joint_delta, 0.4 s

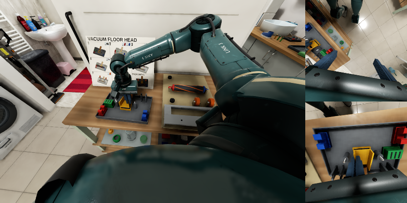R joints 102 34 -114 101 -83 71 -84, 460 -143 899, 1 0 -100, 54 84 1, 2. L joints 140 48 -109 110 -53 98 -121, 364 203 1162, 0 0 -100, 0 100 0, 110. Torso joints 375. Base. Head -34 49. Camera 94 -44 1300, 55 -37 -75, -57 -82 0

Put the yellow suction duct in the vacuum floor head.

R498498498495500503498498 B500500500 E500500
